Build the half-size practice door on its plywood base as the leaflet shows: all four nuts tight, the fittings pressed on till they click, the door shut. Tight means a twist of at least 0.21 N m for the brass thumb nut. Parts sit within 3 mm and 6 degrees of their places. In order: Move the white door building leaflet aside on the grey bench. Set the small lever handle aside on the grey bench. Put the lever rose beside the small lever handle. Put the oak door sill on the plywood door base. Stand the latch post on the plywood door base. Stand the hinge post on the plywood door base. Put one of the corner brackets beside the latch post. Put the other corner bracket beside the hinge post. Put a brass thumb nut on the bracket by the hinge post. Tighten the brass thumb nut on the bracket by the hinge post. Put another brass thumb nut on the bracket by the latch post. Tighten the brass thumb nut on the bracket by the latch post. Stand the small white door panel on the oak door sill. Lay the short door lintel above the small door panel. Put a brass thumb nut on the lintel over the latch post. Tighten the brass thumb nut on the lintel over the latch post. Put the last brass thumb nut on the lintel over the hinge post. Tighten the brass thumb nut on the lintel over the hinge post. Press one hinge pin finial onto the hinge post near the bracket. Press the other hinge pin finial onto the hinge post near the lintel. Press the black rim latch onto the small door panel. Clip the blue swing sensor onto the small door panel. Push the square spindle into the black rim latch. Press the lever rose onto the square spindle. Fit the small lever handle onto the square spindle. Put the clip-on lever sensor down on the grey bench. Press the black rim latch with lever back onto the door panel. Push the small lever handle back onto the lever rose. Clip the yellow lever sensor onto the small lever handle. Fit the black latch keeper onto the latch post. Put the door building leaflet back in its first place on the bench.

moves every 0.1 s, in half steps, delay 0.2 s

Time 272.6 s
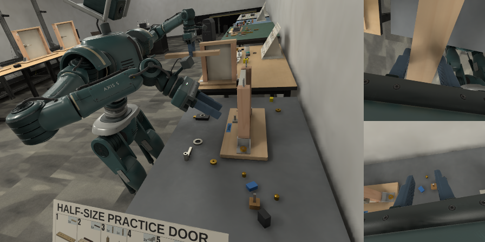C529 R517567384580557484480500402038e406547360 L505569578500600500470500405049e451537624

R500468500e500466500 L500468500e498466502
R500464500e500464500 L500464500e500464500
R500466500e500464500 L500462500e500462500
R500476500e498466500 L500474500e496464501
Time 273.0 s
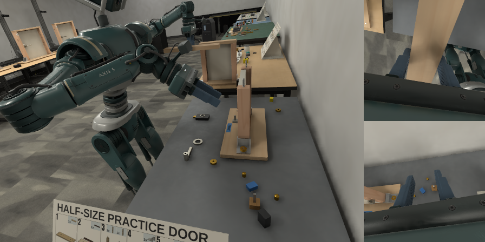C529 R517558384580557484480500402038e407540360 L505561578499600500470500405049e451529624

Re498480500 Le496476501
hold
R500500500
hold
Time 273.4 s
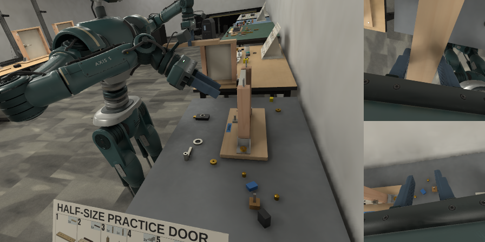C529 R517553384580557484480500402038e406533360 L505555578499600500470500405049e451522624

hold
B500500498
B498501491
B494502479
